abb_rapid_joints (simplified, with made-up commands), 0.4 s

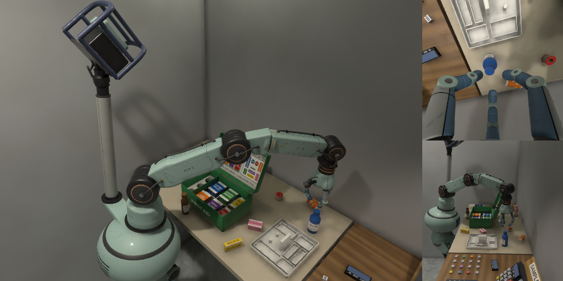R joints 42 54 39 5 83 -88, 500 -443 175, -1 1 -100, 70 72 0, 42, tips 0 -29 146, 25 14 146, -25 15 147. Torso joints 277. Base. Camera -372 -780 962, 57 64 -51, 75 -67 -1
MoveAbsJ [41.6,53.8,38.6,5.4,82.7,-87.8], v10, fine, tool0;
g_MoveTo 41.5;
Set_thumb [0.0,-28.6,146.4];
Set_index [25.0,14.3,146.3];
Set_middle [-25.0,14.6,146.8];
Set_torso [277.1];
Set_base [0.0,0.0,0.0];

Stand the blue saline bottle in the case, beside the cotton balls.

MoveAbsJ [41.6,56.7,34.2,5.3,83.5,-87.1], v50, fine, tool0;
g_MoveTo 41.8;
Set_thumb [0.0,-28.8,146.4];
Set_index [24.8,14.9,147.0];
Set_middle [-25.2,14.9,146.9];
